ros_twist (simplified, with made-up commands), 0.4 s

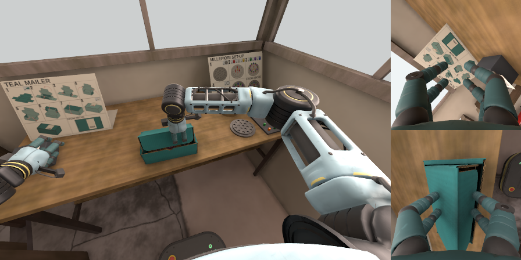R 518 -46 929, 30 -1 -95, -95 1 -30, 58, tips 19 -37 131, 19 37 131, -19 37 131, -19 -37 131. L 529 405 969, 90 10 -43, -38 67 -64, 28, tips 18 22 131, 19 -22 131, -19 -22 131, -19 22 131. Base. Camera 129 -19 1349, 67 -18 -72, -26 -97 0

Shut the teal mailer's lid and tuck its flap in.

right_twist: {linear: {x: -0.016, y: 0.001, z: -0.016}, angular: {x: -0.01, y: 0.28, z: 0.00}}
right_gripper: {position: 0.044}
right_thumb: {thumb_x: 0.000, thumb_y: 0.000, thumb_z: 0.000}
right_index: {index_x: 0.000, index_y: 0.000, index_z: 0.000}
right_middle: {middle_x: 0.000, middle_y: -0.003, middle_z: 0.000}
right_ring: {ring_x: 0.000, ring_y: 0.000, ring_z: 0.000}
left_twist: {linear: {x: -0.011, y: 0.200, z: -0.019}, angular: {x: -0.85, y: 0.06, z: 0.61}}
left_gripper: {position: 0.028}
left_thumb: {thumb_x: 0.000, thumb_y: 0.000, thumb_z: 0.000}
left_index: {index_x: 0.000, index_y: 0.000, index_z: 0.000}
left_middle: {middle_x: 0.000, middle_y: 0.000, middle_z: 0.000}
left_ring: {ring_x: 0.000, ring_y: 0.000, ring_z: 0.000}
cmd_vel: {linear: {x: 0.000, y: 0.000}, angular: {z: 0.000}}
